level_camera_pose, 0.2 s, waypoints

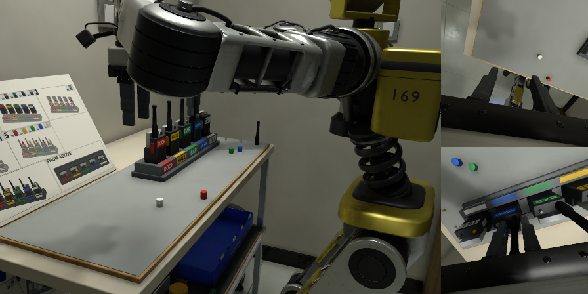R -78 225 1167, 0 100 0, -44 0 -90, 23. L -148 141 668, 0 100 0, 20 0 98, 54. Base. Camera 1180, 1 28 96, 100 -4 0
R481556542500600500456500410023 L463535417500600500520500598054 B500500500

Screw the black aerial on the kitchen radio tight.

R481556542500600500497500400010
